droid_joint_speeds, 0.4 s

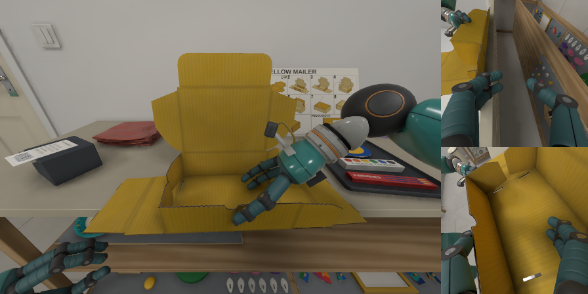R joints 35 39 -31 107 77 -71 67, 409 -51 841, 3 70 -71, 93 -29 -24, 110, tips 0 -64 146, 12 63 147, -12 63 147. L joints -8 34 -5 90 122 -54 -107, 340 231 736, 52 -83 -21, -10 18 -98, 39, tips 0 29 145, 12 -28 146, -12 -27 146. Torso joints 478. Base. Head 0 28. Camera 197 0 1060, 88 0 -47, 0 -100 0

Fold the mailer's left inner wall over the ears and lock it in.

[0.00, 0.00, 0.00, 0.00, 0.00, 0.00, 0.00, 0.08, 0.000, 0.000, 0.000, 0.000, 0.000, 0.000, 0.000, 0.002, -0.005, 0.05, 0.08, 0.00, 0.13, -0.05, 0.07, 0.20, 0.68, 0.000, 0.000, 0.000, 0.000, 0.000, 0.000, 0.000, 0.000, 0.000, 0.000, 0.000, 0.000, 0.000, 0.00, 0.00]
